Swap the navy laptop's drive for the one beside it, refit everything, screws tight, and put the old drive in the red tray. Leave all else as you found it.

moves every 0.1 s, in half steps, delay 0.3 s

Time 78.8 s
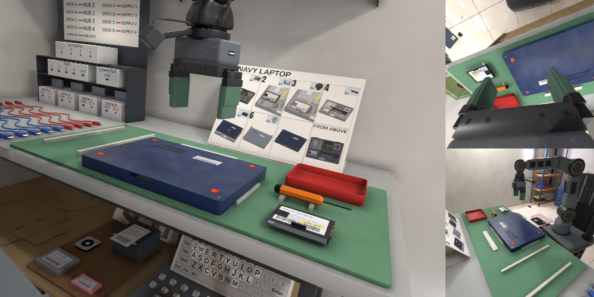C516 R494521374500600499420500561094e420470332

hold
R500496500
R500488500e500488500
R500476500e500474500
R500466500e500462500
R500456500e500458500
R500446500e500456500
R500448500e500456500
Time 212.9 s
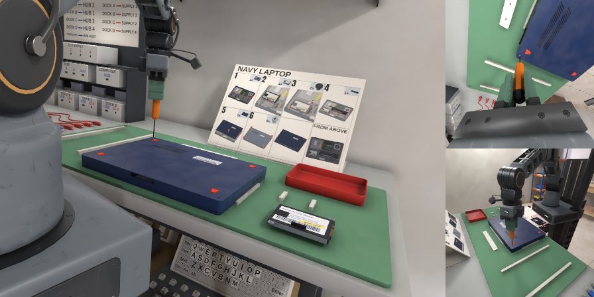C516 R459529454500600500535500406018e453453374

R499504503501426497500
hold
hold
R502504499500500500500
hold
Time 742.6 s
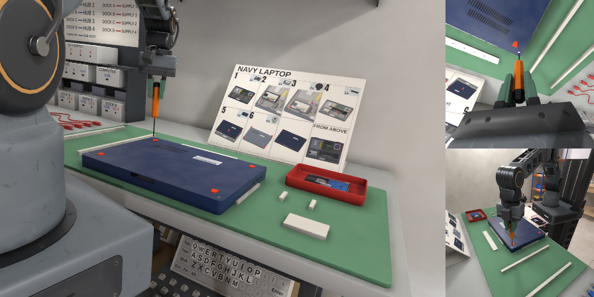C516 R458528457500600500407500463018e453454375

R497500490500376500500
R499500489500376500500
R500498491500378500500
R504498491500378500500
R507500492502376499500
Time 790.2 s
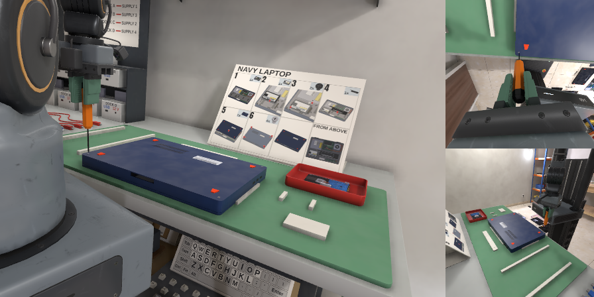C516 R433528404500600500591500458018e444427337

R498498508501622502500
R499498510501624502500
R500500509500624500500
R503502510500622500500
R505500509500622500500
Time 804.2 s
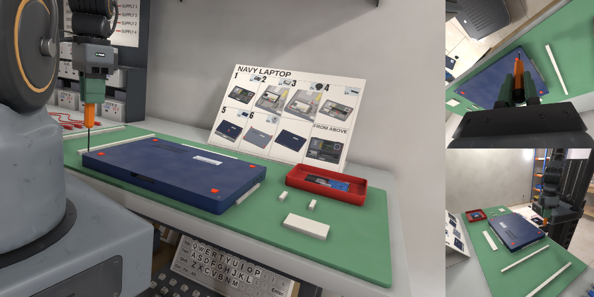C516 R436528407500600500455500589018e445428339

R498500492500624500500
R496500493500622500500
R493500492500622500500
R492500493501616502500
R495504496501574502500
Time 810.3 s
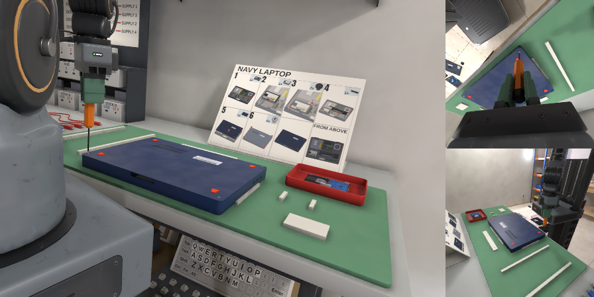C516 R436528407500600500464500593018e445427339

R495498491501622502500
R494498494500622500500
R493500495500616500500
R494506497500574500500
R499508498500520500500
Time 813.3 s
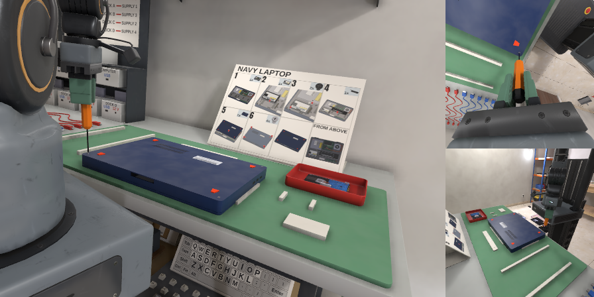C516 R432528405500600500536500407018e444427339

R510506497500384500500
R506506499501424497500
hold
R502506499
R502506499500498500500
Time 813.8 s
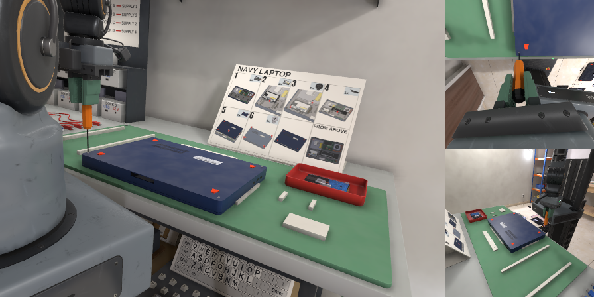C516 R433528404500600500599500485018e445427338

hold
hold
R500500500
R500494500499508498500
R498494501500550500500
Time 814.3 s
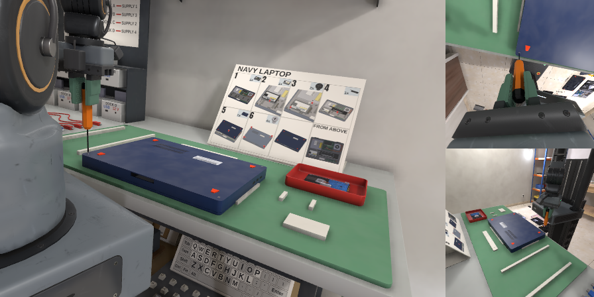C516 R433528404500600500600500491018e445427337

R494496501500586500500
R495504503500568500500
R498508501500518500500
R503508498500454500500
R508508498500414500500
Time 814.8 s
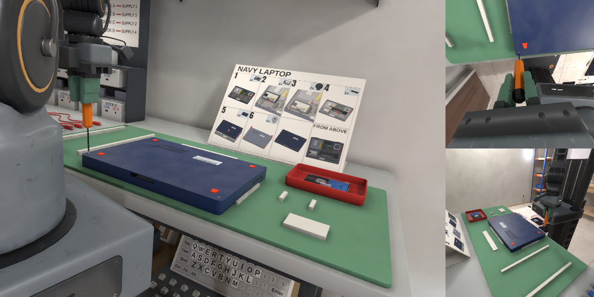C516 R433528404501600500587500451018e444427338

R506506499500432500500
R502504499500470500500
R500500500
R500498500
R502496499
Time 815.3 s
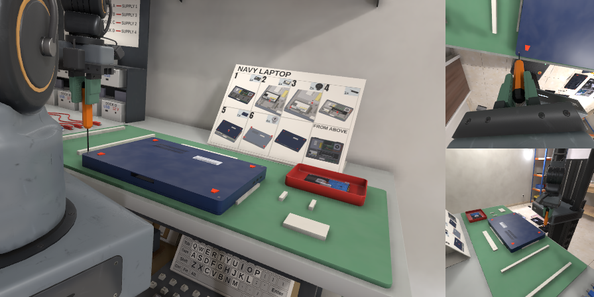C516 R433528404500600500600500490018e445427337

R502492499
R500490500
R500488500
R500492500
hold
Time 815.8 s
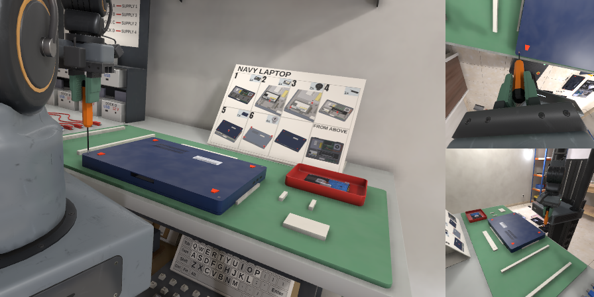C516 R434527404500600500600500491018e445427336

hold
R511500512500542500500
R523498521500584500500
R532498528498602501500
R533500530500600500500
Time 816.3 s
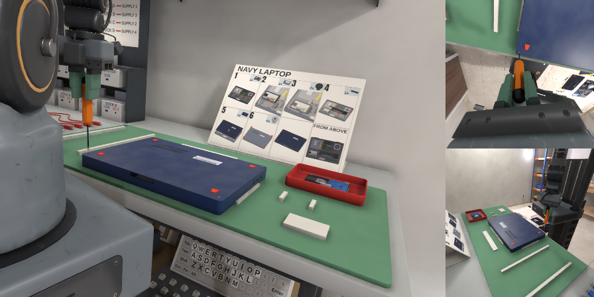C516 R434526405500600500598500481018e445427336

R535500533500600500500
R535500533500602500500
R537498534500602500500
R539498533500602500500
R539498533500602500500
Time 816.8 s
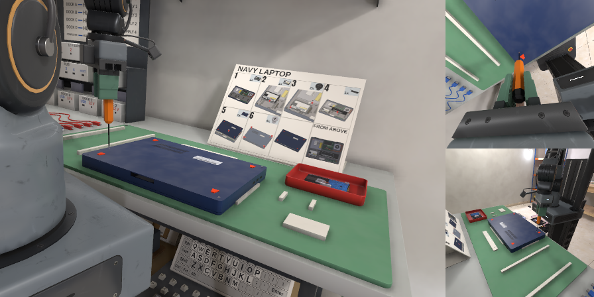C516 R443525413500600500543500410018e447429342

R539500533500602500500
R542500534500602500500
R544498533500602500500
R545498532500602500500
R544500530499602498500
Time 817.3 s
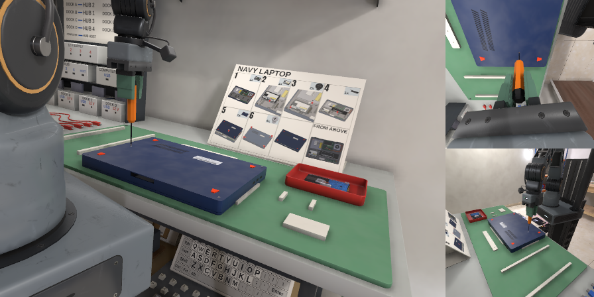C516 R453525422500600500454500411018e450432349

R544500530500602500500
R545498528500602500500
R547498527500602500500
R547500527500602500500
R546500525500602500500
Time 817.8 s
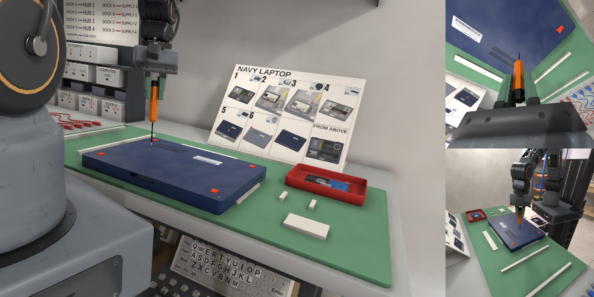C516 R464525429500600500403500475018e454435354

R545498523502602499500
R544498521502602499500
R544500521500602500500
R543500520500602500500
R541500521500602500500
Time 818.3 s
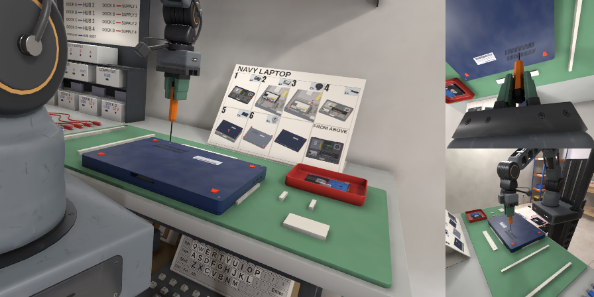C516 R477524436500600500429500570018e460440360

R538498520500602500500
R538500520500602500500
R538498520502602499500
R536498519502602499500
R534498520500602500500
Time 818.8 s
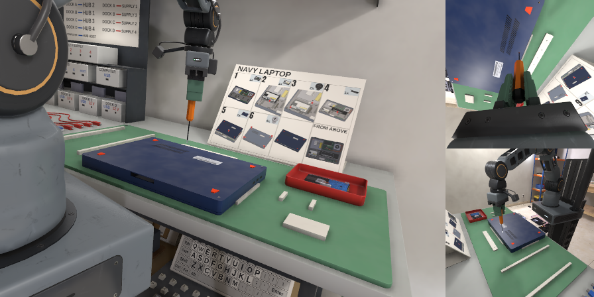C516 R488525441500600499514501599018e465445365

R535500522500602500500
R533508523500602500500
R531516522500602500500
R521526518502602499500
R511532512502596499500
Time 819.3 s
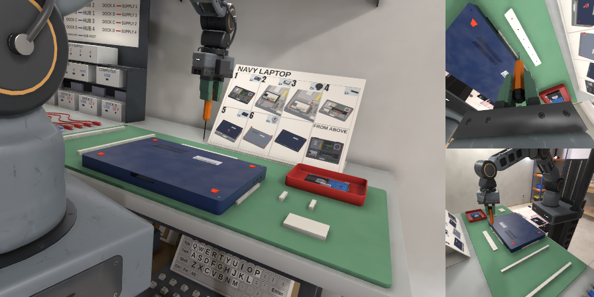C516 R498525447500600499588500548018e469452370

R503522505502560499500
R500508500500524500500
hold
hold
hold
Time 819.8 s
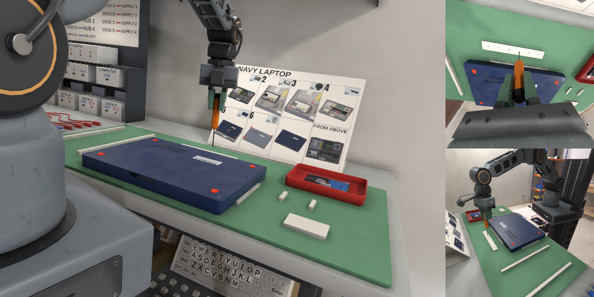C516 R501530449501600500599499485018e471457373

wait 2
R498504501
R499508503
R501510502
R500510500
R499508498
R500506500
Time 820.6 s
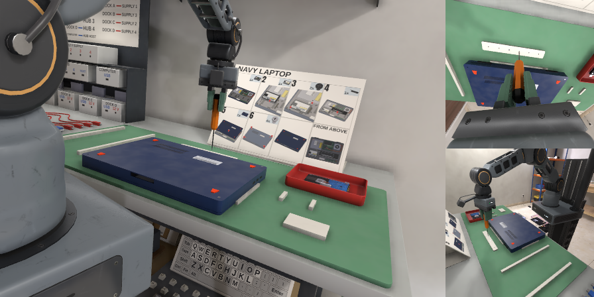C516 R500531449500600500599500485018e471457374

hold
hold
hold
hold
R500502500
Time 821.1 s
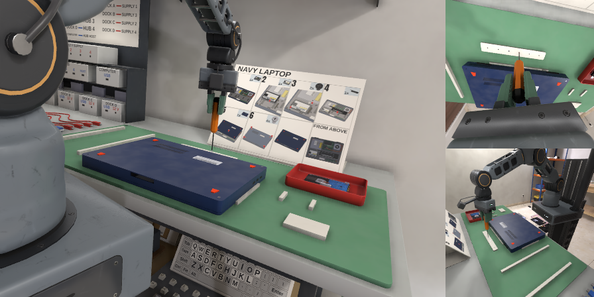C516 R500533449500600500599500485018e472458374

R500504500
R500506500
hold
hold
R501502502
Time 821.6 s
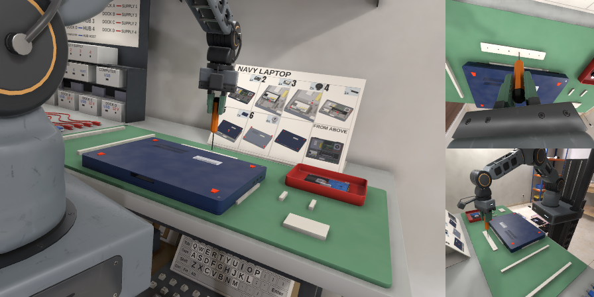C516 R500533449500600500599500485018e472458374

R501496502
R501492502
R501490502
R500488500
R500486500
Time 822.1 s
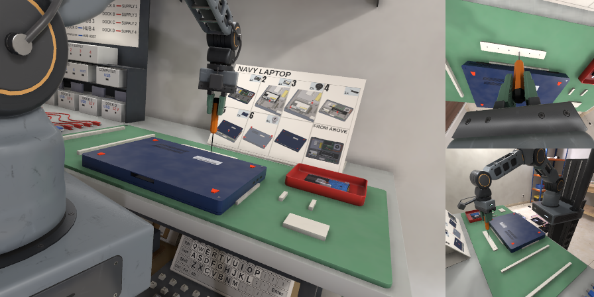C516 R500533449500600499599500485018e472458374

R500490500
hold
hold
hold
hold
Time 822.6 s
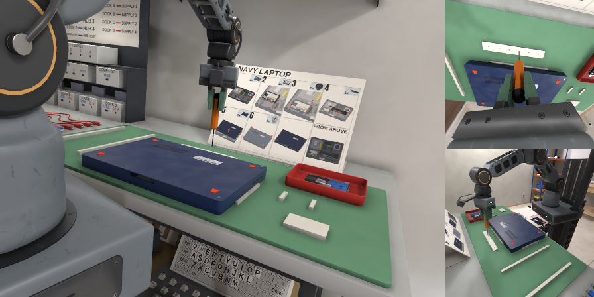C516 R500530449500600500599499485018e471457373

hold
R502504499
R501508497
R501510497
R500508500
R500506500
R500506500
hold
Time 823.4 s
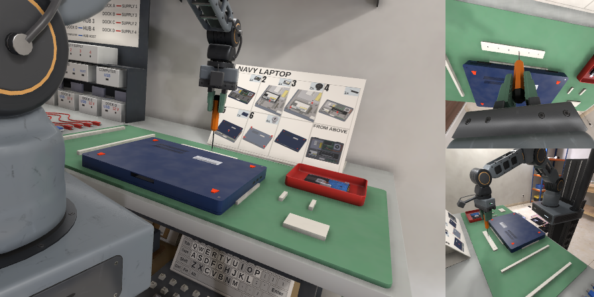C516 R501532449500600500599500485018e472457374

hold
hold
R500500500
R500502500
R500504500
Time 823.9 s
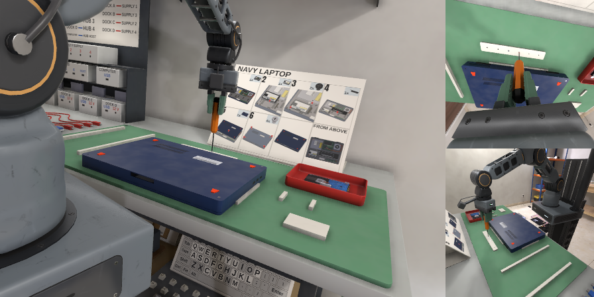C516 R501533449500600500599500485018e472457374

hold
R502504499
hold
hold
R502502499499500498500
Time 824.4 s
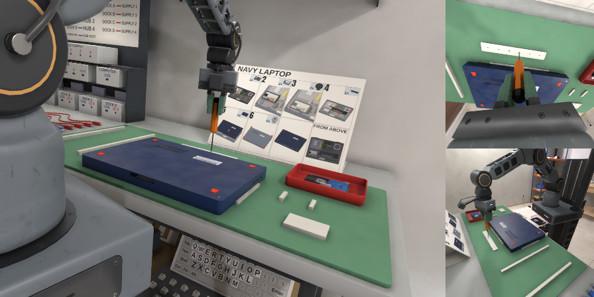C516 R500533449500600500599500485018e472458374

hold
R502498499
R502496499
R502492499
R500490500
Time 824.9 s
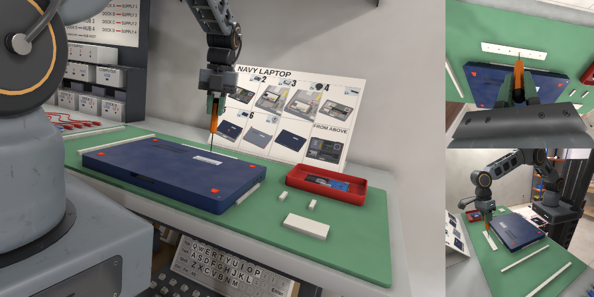C516 R500533449499600500599501485018e472457374

R501486502
R501486502
R500490500
hold
hold
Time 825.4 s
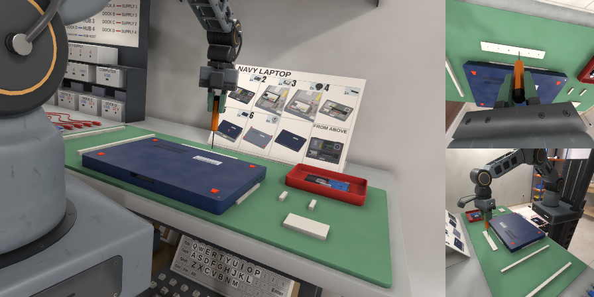C516 R501531449500600500599500485018e472457373

hold
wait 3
R500504500
R500508500
R500510500
R500510500
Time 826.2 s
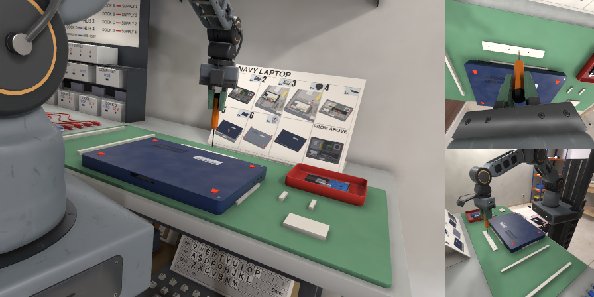C516 R501530449500600500599500485018e471457373

R500508500
R500506500
hold
hold
hold
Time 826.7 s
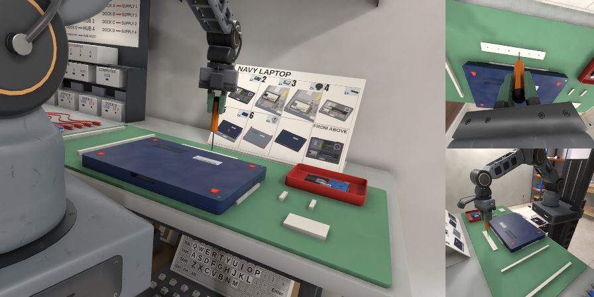C516 R500533449500600500599500485018e472457374

R500500500
R500502500
R500504500
R500504500
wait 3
R502500499
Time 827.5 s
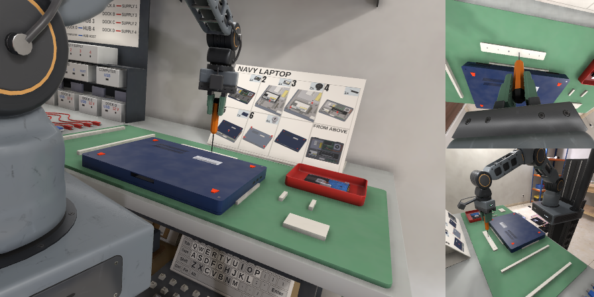C516 R500534449500600500599500485018e472458374

R501498497
R502498495
R502498492
R504500491
R504500491
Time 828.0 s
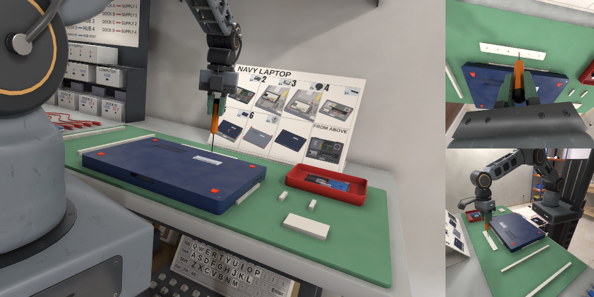C516 R501534449500600500599500485018e472457374

R502492492
R502482492
R502464483500502500500
R502452467500504500500
R503458432500508500500
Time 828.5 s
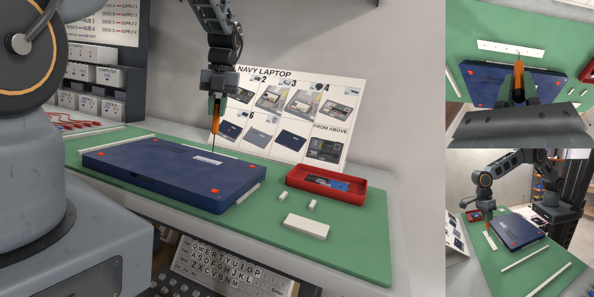C516 R501533447500600500599500485018e472455372

R505476399500510500500
R507490381498512501500
R508496379498512501500
R507498377498514501500
R507498377500516500500
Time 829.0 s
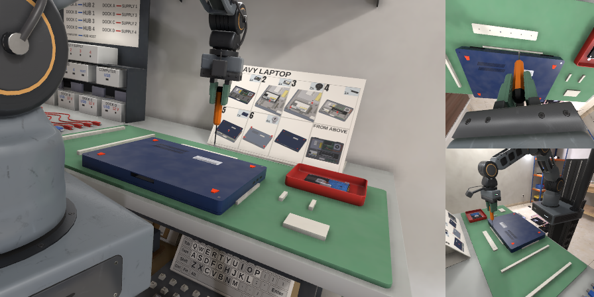C516 R502524430500600501598500479018e469439357

R507498377500518500500
R507498377497518499500
R505498378497520499500
R506498380498522501500
R507498389498522501500
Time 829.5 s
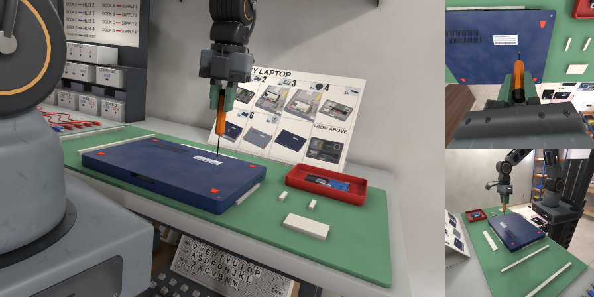C516 R504524398500600501594500466018e464428335

R507500405498518501500
R503508432497516499500
R502516458497514499500
R501514481
R502506495
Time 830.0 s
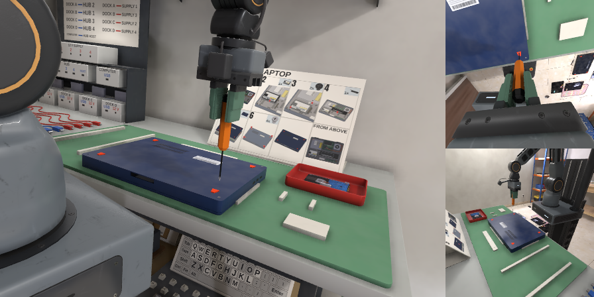C516 R505523370500600501586501449018e456423320

hold
hold
hold
hold
hold
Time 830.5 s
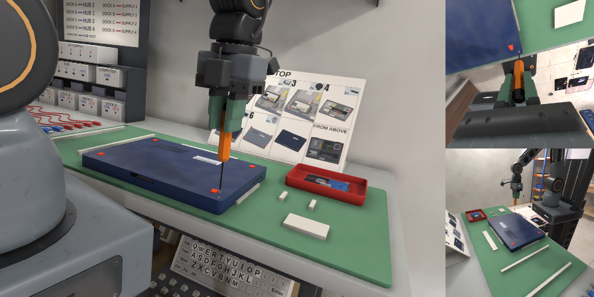C516 R505526366500600499584500445018e457423320

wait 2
R498500517502496499500
R497500536502492499500
R498498547500490500500
R497498548501488502500
R497498548501488502500
R497500548500490500500
R498500549500490500500
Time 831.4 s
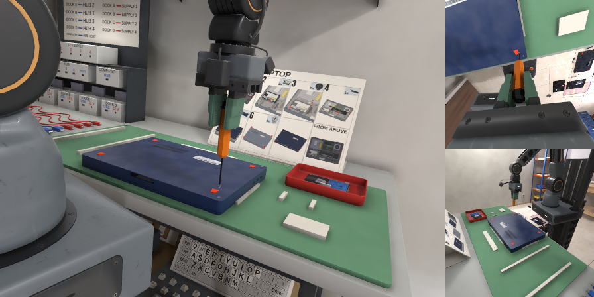C516 R504525374500600500587500450018e459424324

R498500549500490500500
R497498548500490500500
R497498548502490499500
R497498548502492499500
R497500548500492500500
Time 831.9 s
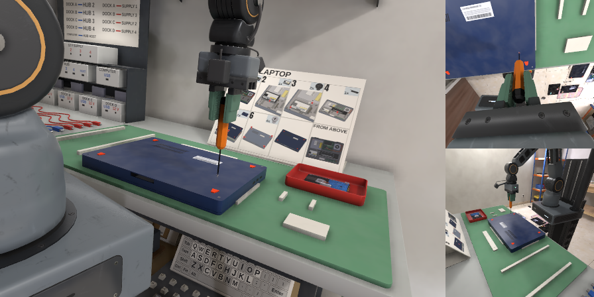C516 R504525385500600500591500458018e462426330

R498500549500492500500
R498500549501492502500
R497498548501492502500
R497498548500492500500
R497498548500494500500
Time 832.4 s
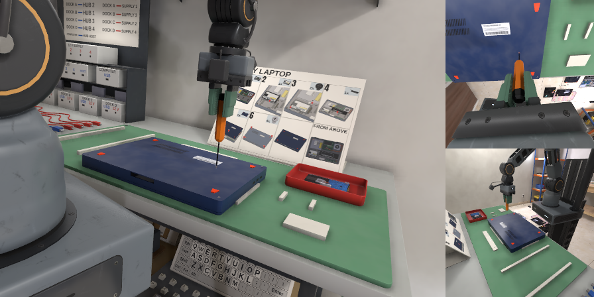C516 R503525399500600500594500466018e466429340

R497500548502494499500
R497500548502494499500
R498498549500494500500
R498498549500494500500
R497500548500494500500
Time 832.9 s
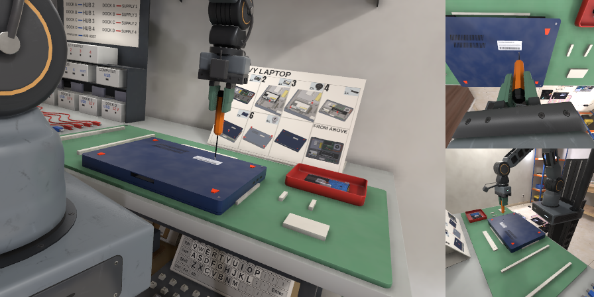C516 R502525412500600500596500472018e467434348

R497500548500494500500
R497498548500494500500
R498498549503494501500
R497498548503494501500
R497500548
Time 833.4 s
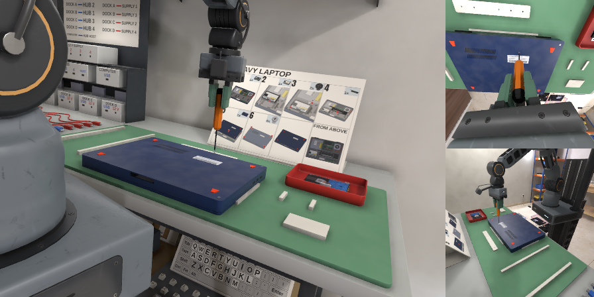C516 R502525425500600499597500478018e469439357

R497500548500496500500
R498500549500496500500
R498500549500496500500
R497506548500496500500
R498516545500496500500
